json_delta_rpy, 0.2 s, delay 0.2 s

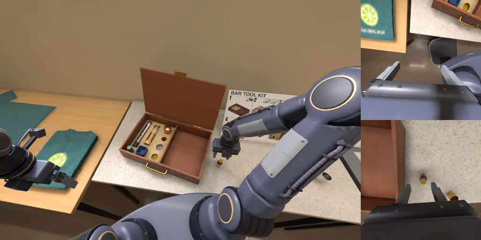R 301 -290 111, 0 0 -100, -39 -92 0, 54. L 271 330 302, 0 0 -100, -34 -94 0, 110. Base. Head -14 50. Camera 46 -19 765, 62 -15 -77, -24 -97 0

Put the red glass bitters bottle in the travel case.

{"right": {"position": {"x": -0.3, "y": 0.2, "z": -0.3}}}
